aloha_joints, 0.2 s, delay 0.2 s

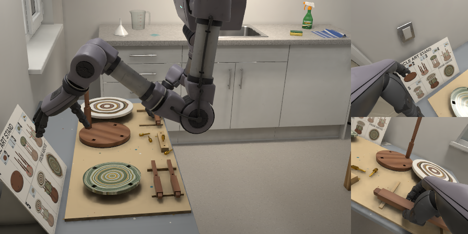R joints -27 35 28 -31 52 64, 88 -552 838, 0 26 -97, 100 1 0, 16, tips 14 30 124, 22 61 125, 5 61 125, -11 40 62, -27 38 56. L joints 0 6 129 21 -97 8, 421 224 1148, -13 -25 -96, -99 13 10, 96, tips 15 12 123, 26 -105 124, 5 -106 125, -16 -106 122, -40 -102 103. Torso joints 784. Base. Camera 292 1302 1629, -15 -91 -39, -99 15 3
[-0.001, 0.097, 2.248, 0.365, -1.685, 0.148, 1.00, 0.015, 0.012, 0.123, 0.026, -0.105, 0.124, 0.005, -0.106, 0.125, -0.016, -0.106, 0.122, -0.040, -0.102, 0.103, -0.473, 0.608, 0.496, -0.547, 0.909, 1.118, 0.16, 0.014, 0.030, 0.124, 0.022, 0.061, 0.125, 0.005, 0.061, 0.125, -0.011, 0.040, 0.062, -0.027, 0.038, 0.056, 0.784, 0.000, 0.000, 0.000]

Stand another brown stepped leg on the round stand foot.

[0.000, 0.099, 2.248, 0.367, -1.684, 0.149, 1.00, 0.015, 0.012, 0.123, 0.026, -0.105, 0.124, 0.005, -0.106, 0.125, -0.016, -0.106, 0.122, -0.040, -0.102, 0.103, -0.692, 0.680, 0.826, -0.440, 0.759, 1.191, 0.01, 0.019, 0.064, 0.109, 0.020, 0.042, 0.117, 0.005, 0.044, 0.116, -0.011, 0.041, 0.057, -0.027, 0.039, 0.052, 0.784, 0.000, 0.000, 0.000]
